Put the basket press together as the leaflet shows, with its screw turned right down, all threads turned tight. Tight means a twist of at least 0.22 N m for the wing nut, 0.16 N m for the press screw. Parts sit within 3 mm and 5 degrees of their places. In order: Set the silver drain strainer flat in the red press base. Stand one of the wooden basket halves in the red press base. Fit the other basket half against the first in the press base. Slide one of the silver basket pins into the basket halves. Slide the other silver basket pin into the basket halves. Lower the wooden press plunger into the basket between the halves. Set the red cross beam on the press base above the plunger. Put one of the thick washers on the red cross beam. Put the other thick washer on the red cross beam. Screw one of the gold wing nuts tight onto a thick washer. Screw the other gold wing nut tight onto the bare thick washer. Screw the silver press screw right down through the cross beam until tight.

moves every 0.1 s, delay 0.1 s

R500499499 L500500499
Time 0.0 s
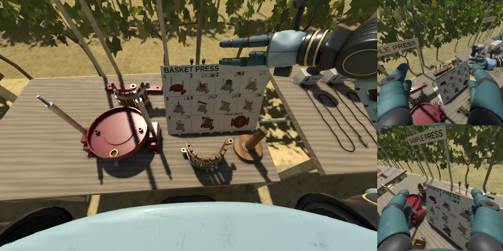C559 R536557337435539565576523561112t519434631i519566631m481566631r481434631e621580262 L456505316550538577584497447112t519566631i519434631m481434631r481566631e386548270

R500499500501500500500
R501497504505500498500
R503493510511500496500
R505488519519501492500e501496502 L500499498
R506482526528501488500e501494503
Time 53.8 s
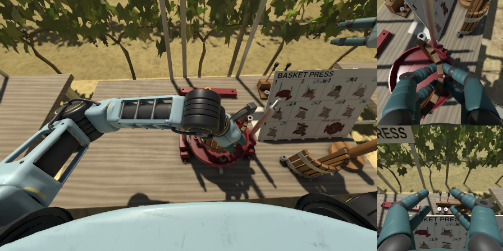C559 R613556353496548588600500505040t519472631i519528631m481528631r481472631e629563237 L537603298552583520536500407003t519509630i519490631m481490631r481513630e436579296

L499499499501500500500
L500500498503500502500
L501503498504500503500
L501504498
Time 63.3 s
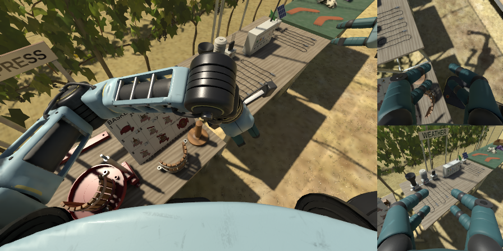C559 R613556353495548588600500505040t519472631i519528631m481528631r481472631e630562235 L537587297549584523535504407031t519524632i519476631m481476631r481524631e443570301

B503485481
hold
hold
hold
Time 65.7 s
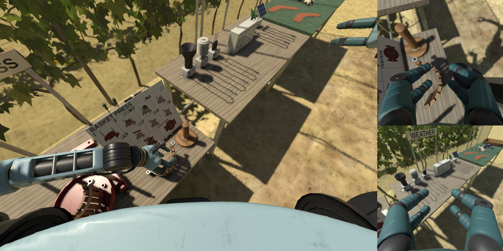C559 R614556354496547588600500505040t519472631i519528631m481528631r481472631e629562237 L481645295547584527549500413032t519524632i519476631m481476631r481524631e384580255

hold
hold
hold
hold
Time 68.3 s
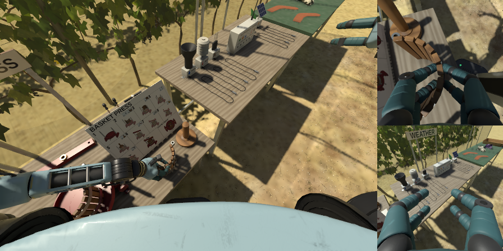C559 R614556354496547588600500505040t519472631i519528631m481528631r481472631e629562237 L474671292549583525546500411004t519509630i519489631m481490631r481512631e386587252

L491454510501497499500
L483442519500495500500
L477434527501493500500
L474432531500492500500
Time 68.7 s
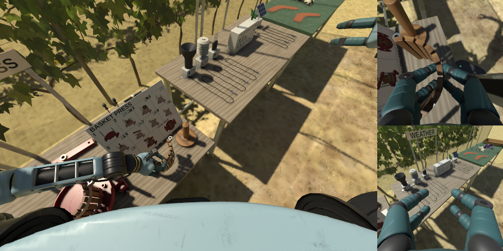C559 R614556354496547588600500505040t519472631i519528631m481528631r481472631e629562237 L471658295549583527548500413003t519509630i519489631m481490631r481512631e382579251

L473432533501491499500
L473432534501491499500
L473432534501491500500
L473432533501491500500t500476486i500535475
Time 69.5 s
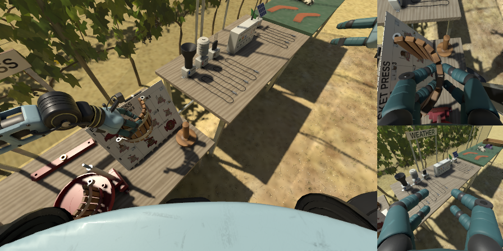C559 R614556354496547588600500505040t519472631i519528631m481528631r481472631e630562237 L452612318541583537567500426003t519509630i519489631m481490631r481512631e376559244

L457442531501472499500
L453450528501466500500
L451463522501460501500
L453477516501458501500
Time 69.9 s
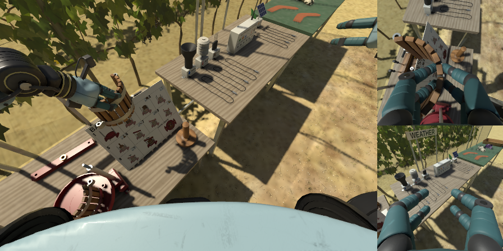C559 R614556354496547588600500505040t519472631i519528631m481528631r481472631e630562237 L438592329529583547586499449003t519509630i519489631m481490631r481512631e376555243

L456491509501457500500
L458501504501456500500
L458508498501456500500
L458511494500456501500t499477487m500537473
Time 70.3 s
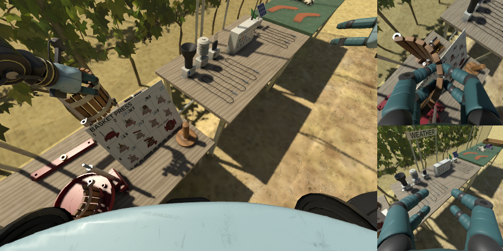C559 R614556354496547588600500505040t519472631i519528631m481528631r481472631e630562237 L422588334503584555600499496003t519509630i519489631m481490631r481512631e376555243

L455511488500457501500
L453509482500457501500
L448508474500457501500
L445506467500457501500
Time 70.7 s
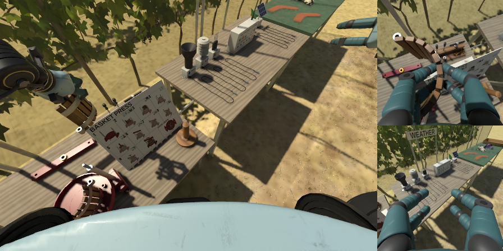C559 R614556354496548588600500505040t519472631i519528631m481528631r481472631e630562237 L407592331476584549589499546003t518509630i519489631m481490631r481512631e375555242

L443503459500460501500
L445501455500465501500
L454499458500472501500e500490469
L465498466499480501500e501494475
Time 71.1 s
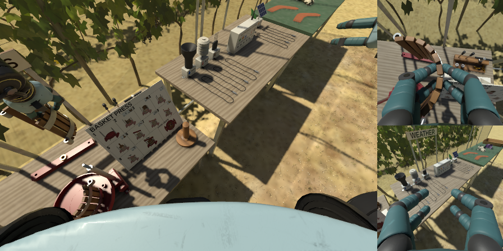C559 R614556354496547588600500505040t519472631i519528631m481528631r481472631e630562237 L387594318456584532558499581004t518509630i519489631m481490631r481512631e375551233

L480497479499488501500e501498487
L490498490e500500494
hold
hold
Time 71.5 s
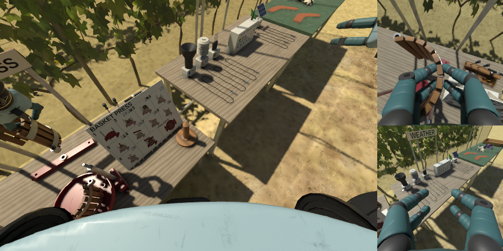C559 R614556354496547588600500505040t519472631i519528631m481528631r481472631e630562238 L378593310451584524543499590004t518509630i519489631m481490631r481512631e375550227

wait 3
L501499498
L501499498
hold
L501498498
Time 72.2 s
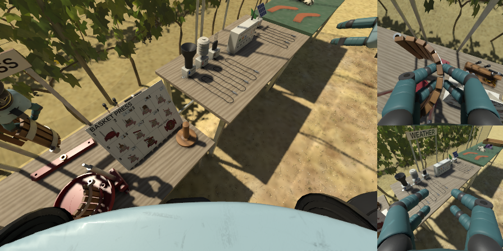C559 R614556354496548588600500505040t519472631i519528631m481528631r481472631e630562237 L378593309450584523542500591004t518509630i519489631m481490631r481512631e375550226

hold
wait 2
Lt500477488i500536474m500538472 B501497504
B502486514
B505471527
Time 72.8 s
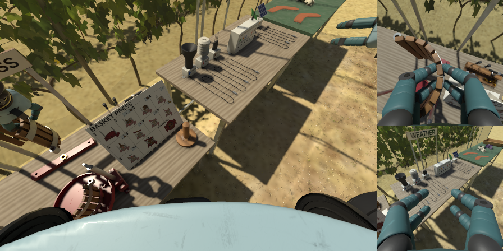C559 R614555354496547588600500505040t519472631i519528631m481528631r481472631e630562237 L378594309451584523542500591003t519509630i519489631m481490631r481512631e376550227

B508458539
B510452545
B509451546
B508456541
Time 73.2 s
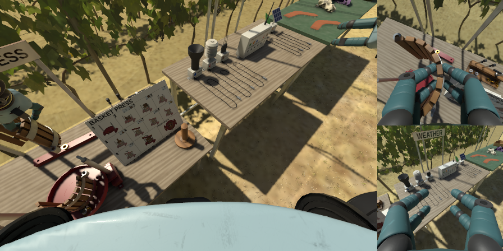C559 R614556354496547588600500505040t519472631i519528631m481528631r481472631e627562235 L379593310450584523542500591003t519509631i519489631m481490631r481512631e373550229

B506467531
B504483517
hold
hold
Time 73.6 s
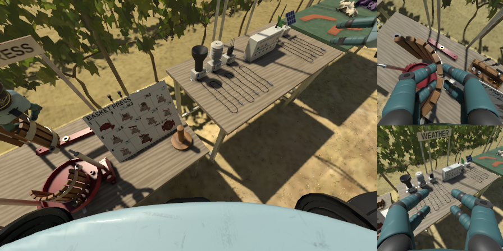C559 R613556354495548588600501505040t519472631i519528631m481528631r481472631e627562237 L377593309450584523542500591003t519509631i519489631m481490631r481512631e373550225

hold
hold
hold
hold
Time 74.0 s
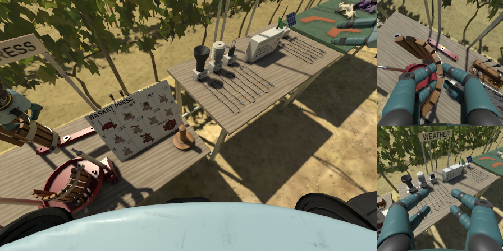C559 R614555354496547588600500505040t519472631i519528631m481528631r481472631e631562238 L378594309451584523542500591003t519509631i519489631m481490631r481512631e376550226

hold
hold
hold
hold
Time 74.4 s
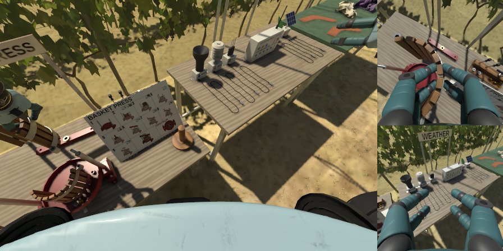C559 R614556354496548588600500505040t519472631i519528631m481528631r481472631e629562237 L378593309450584523542500591003t519509631i519489631m481490631r481512631e375550226

hold
hold
L495506496500493501500
L487515493499484501500
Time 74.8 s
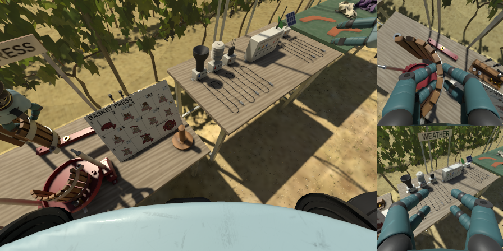C559 R614556354496547588600500505040t519472631i519528631m481528631r481472631e630562237 L378593309450584523542500591003t519509631i519489631m481490631r481512631e375550226

L478527490498474501500
L471534488498467500500
L468539486498462501500
L467542485498461501500
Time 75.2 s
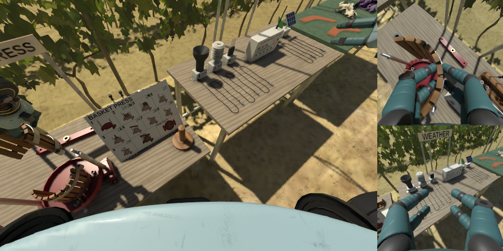C559 R614556354496547588600500505040t519472631i519528631m481528631r481472631e630562237 L370603306446584505512502599003t519509631i519489631m481490631r481512631e375551230

L472546487498466502500t500478488i500536473m500538471
L478551489499473501500
L487554493499484501500
L494554496
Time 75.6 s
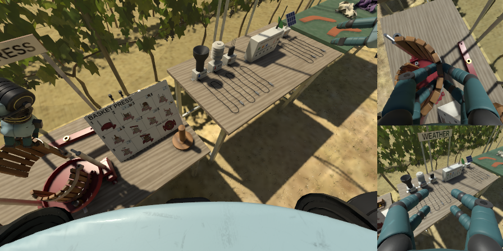C559 R614556354496548588600500505040t519472631i519528631m481528631r481472631e630562237 L360620301448583482473504596003t519509631i519489631m481490631r481512631e375556237

L499554498
L501552498
L502546499
L501538499
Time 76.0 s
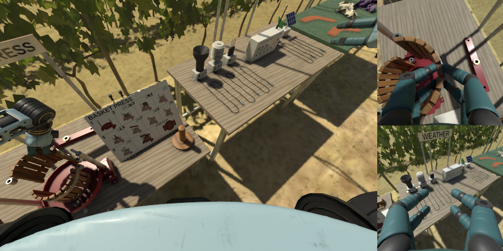C559 R614556354496548588600500505040t519472631i519528631m481528631r481472631e630562237 L359639301448583479469504595003t519509631i519489631m481490631r481512631e376561243

L501523499
hold
hold
hold
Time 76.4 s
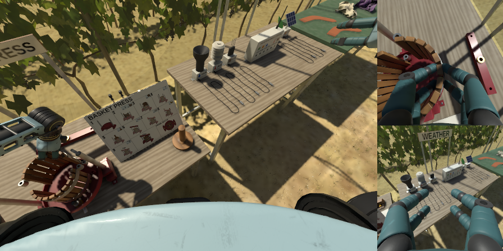C559 R614556354496548588600500505040t519472631i519528631m481528631r481472631e630562237 L359647301448583480470504595003t519509631i519489631m481490631r481512631e377565245

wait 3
L501499500
hold
L501498500
hold
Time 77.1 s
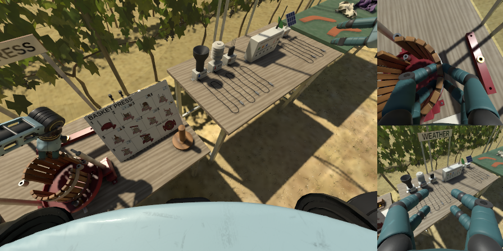C559 R614556354496548588600500505040t519472631i519528631m481528631r481472631e630562237 L359647301448583480470504595003t519509631i519489631m481490631r481512631e377565246

hold
hold
L505501493500499500500t499479489r501465476
L509504488
L512506483
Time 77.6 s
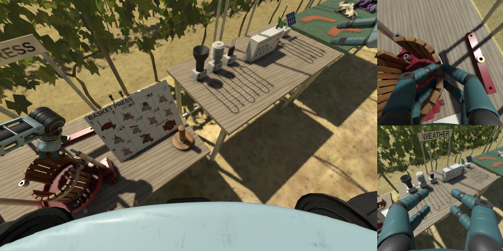C559 R614556354496548588600500505040t519472631i519528631m481528631r481472631e630562237 L360648300448583480470504595004t519509631i519489631m481490631r481512631e377565245

L511506483
L510507484
L508507488499500499500
L507507491
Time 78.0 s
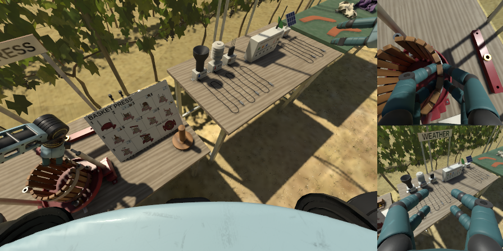C559 R614556354496547588600500505040t519472631i519528631m481528631r481472631e630562237 L364651295448583480469504595004t518509631i519489631m481490631r481512631e377564243

L505506492
L504504494
hold
hold
